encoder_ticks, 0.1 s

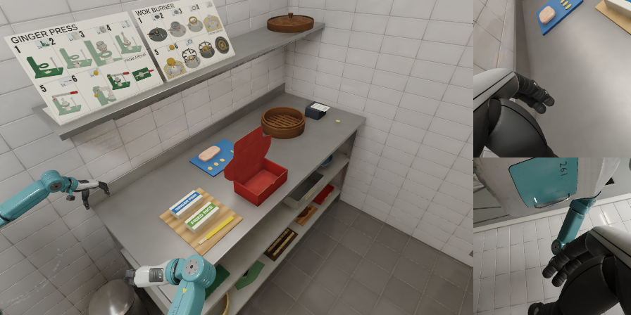R joints 51 43 -37 78 -53 97 65, 435 -192 272, 14 66 -74, -71 58 39, 34, tips 15 22 125, 21 71 126, 4 71 125. L joints 43 38 -28 79 37 -68 17, 588 358 148, 0 0 -100, -100 -3 0, 88, tips 15 5 124, 21 -98 125, 4 -98 125. Torso joints 462. Base. Camera 278 -679 1027, 63 47 -62, 56 -83 -6
2634,2537,1628,2934,1445,3157,2793,34,15,22,125,21,71,126,4,71,125,2534,2484,1729,2944,2474,1274,2241,88,15,5,124,21,-98,125,4,-98,125,462,0,0,2048

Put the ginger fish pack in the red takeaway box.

2634,2537,1629,2931,1446,3159,2791,34,15,22,125,21,71,126,4,71,125,2536,2482,1728,2944,2472,1273,2242,88,15,5,124,21,-98,125,4,-99,125,462,8,-32,2078
